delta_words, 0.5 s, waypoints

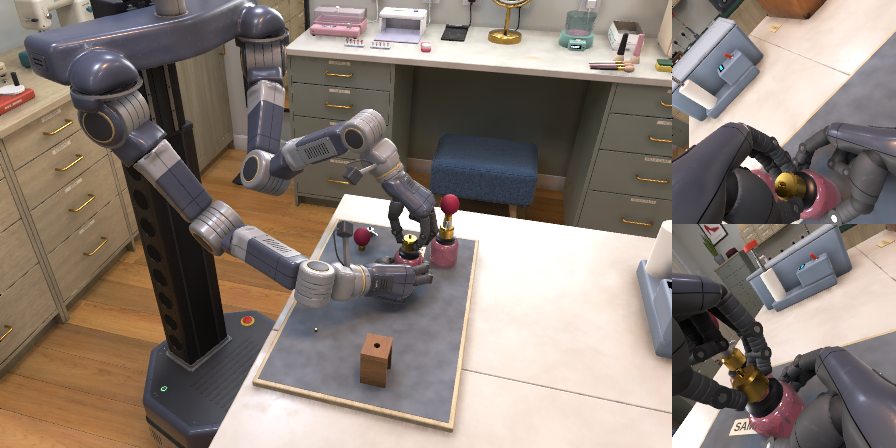R 139 712 894, 37 38 85, 92 0 -40, 51, tips 15 14 124, 23 80 125, 6 79 125, -10 43 56, -22 41 51. L 141 657 901, 0 100 0, -88 0 47, 21, tips 16 -28 124, 24 -65 125, 6 -65 125, -10 -40 59, -21 -40 54. Base. Camera 767, -1 56 83, 100 1 0

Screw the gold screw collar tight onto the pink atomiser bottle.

R right 0 tipaway 0 close 15t505546483i498474494m499476492r500499500l500500501 L right 2 down 1 away 1 cw 61 close 14t498490498i499506499m500505498r500499498l500499498 B500500500
